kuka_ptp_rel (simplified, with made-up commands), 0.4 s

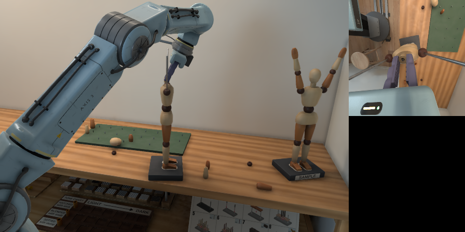R joints 38 42 26 51 -42 130 14, 590 -196 341, -11 42 -90, 97 25 0, 15. Torso joints 468. Camera -297 -430 541, 91 22 -34, 24 -97 2

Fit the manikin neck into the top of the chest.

PTP_REL {A1 0.30, A2 -0.05, A3 -0.07, A4 1.91, A5 1.77, A6 -2.86, A7 1.32}
GRIP(10.0)
